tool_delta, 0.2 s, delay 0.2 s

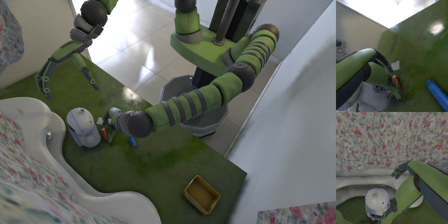R -255 435 361, 12 81 -57, -81 -25 -53, 118, tips 15 -28 141, 24 110 143, 6 111 144. L -176 617 313, -49 86 -14, 41 8 -91, 41, tips 16 -1 145, 15 -80 144, 6 -33 81. Camera 644, 9 82 56, 99 -11 0

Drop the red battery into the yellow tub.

R500500500t500500500i500500500m500500500 L499501509500500500499t500500499i500500500m500500500
